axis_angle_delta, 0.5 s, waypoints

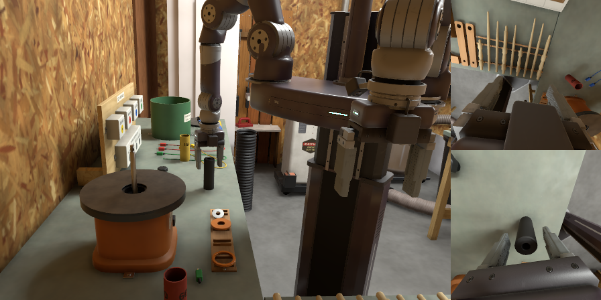R 67 -412 95, 0 1 -100, -89 46 0, 68. L 387 247 334, 1 0 -100, 71 -70 0, 94. Base. Camera 882 388 541, -71 -63 -32, -67 74 3

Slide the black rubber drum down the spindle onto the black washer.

right position: 0.0 0.0 -3.1; rotation: -1.00 -0.02 0.05 0.2
left position: 0.0 0.0 0.0; rotation: -0.79 0.61 0.03 0.1
base: 0.0 0.0 0.0
